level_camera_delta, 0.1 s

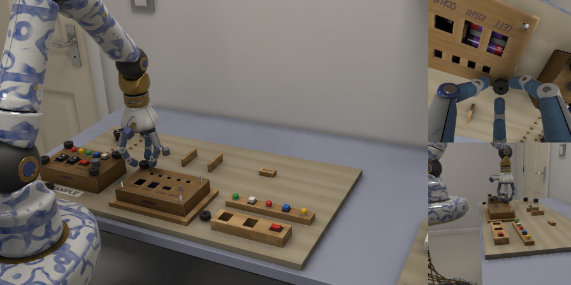R -219 674 1314, 0 100 0, -78 0 63, 34, tips 0 -25 147, 22 12 146, -22 12 147. Base. Camera 766, -3 44 90, 100 7 0

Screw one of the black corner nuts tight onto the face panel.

R500500500500444500499i500500500m499499500 B500500500
